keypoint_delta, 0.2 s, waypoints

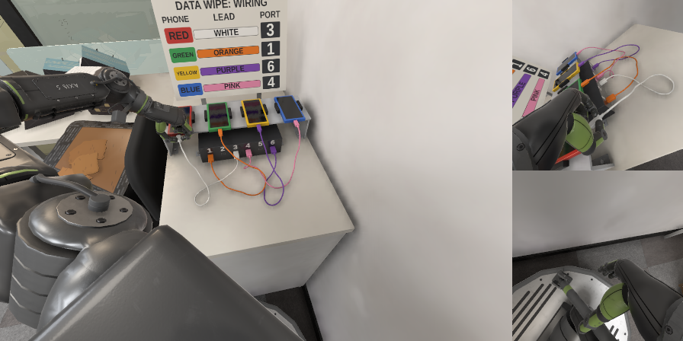R 192 1023 -190, -39 81 44, 71 57 -42, 96, tips 15 -12 123, 21 106 124, 4 106 125, -13 107 122, -28 104 102. L -241 451 499, 4 100 1, -97 4 -23, 0, tips 21 -36 106, 18 -58 107, 7 -45 62, -10 -43 56, -22 -42 51. Base. Head 37 50. Camera 1434, 0 77 64, 100 0 0

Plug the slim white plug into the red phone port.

R500500500t500500500i500500500r500500500 L502499497495500499504500501t500482490i504518488m500500500r500500500l501501501 B500500500
